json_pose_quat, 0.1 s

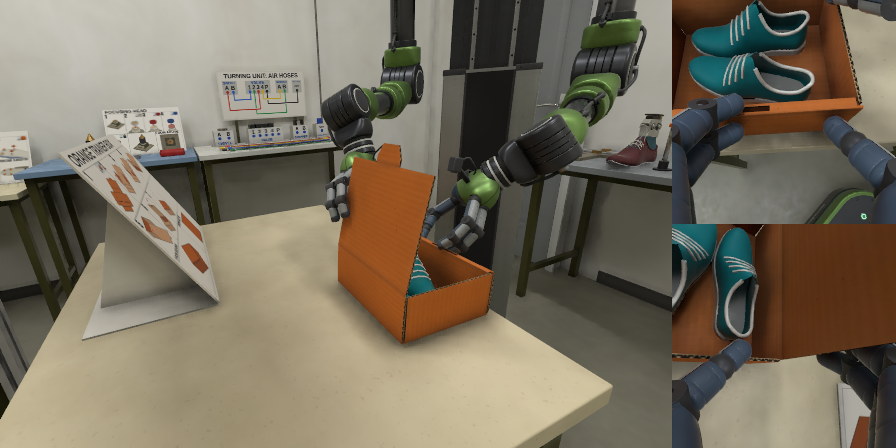R 514 -188 893, 79 14 -60, 59 -43 69, 49, tips 0 -33 146, 12 33 147, -12 32 147. L 449 -57 850, 55 -50 -66, -74 -67 -11, 59, tips 0 39 146, 12 -37 147, -12 -38 146. Base. Camera 1025 11 1086, -86 -39 -34, -40 92 -5
{"right": {"position": [0.514, -0.188, 0.893], "rotation": [0.186, 0.739, 0.503, 0.409], "gripper": 0.049, "thumb": [0.000, -0.033, 0.146], "index": [0.012, 0.033, 0.147], "middle": [-0.012, 0.032, 0.147]}, "left": {"position": [0.449, -0.057, 0.850], "rotation": [0.119, 0.824, -0.391, 0.392], "gripper": 0.059, "thumb": [0.000, 0.039, 0.146], "index": [0.012, -0.037, 0.147], "middle": [-0.012, -0.038, 0.146]}, "base": [0.000, 0.000, 0.000]}

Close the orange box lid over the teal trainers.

{"right": {"position": [0.502, -0.182, 0.887], "rotation": [0.212, 0.700, 0.580, 0.360], "gripper": 0.047, "index": [0.012, 0.030, 0.147]}, "left": {"position": [0.448, -0.058, 0.842], "rotation": [0.131, 0.827, -0.388, 0.385], "gripper": 0.058, "thumb": [0.000, 0.038, 0.146], "index": [0.012, -0.036, 0.145], "middle": [-0.012, -0.037, 0.149]}}
